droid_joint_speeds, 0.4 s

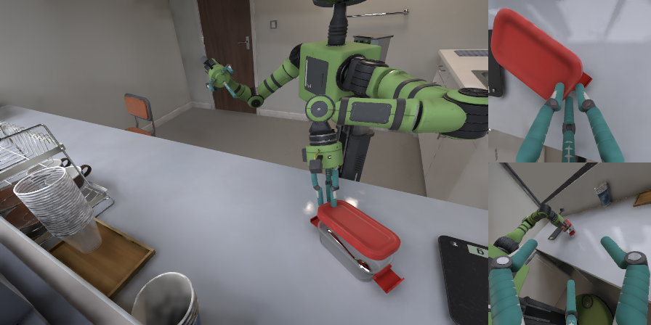R joints 41 25 -6 101 -70 88 -39, 467 -76 275, -4 99 -14, 100 3 -4, 102. L joints 102 90 -101 129 -111 103 110, 347 457 102, 6 41 -91, 96 -26 -6, 22. Torso joints 728. Camera 634 809 526, -18 -80 -57, -95 28 -9

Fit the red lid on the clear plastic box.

[0.00, 0.00, 0.00, 0.00, 0.00, 0.00, 0.00, 0.00, -0.09, 0.00, -0.05, 0.01, -0.08, -0.10, 0.03, 0.81, 0.000]
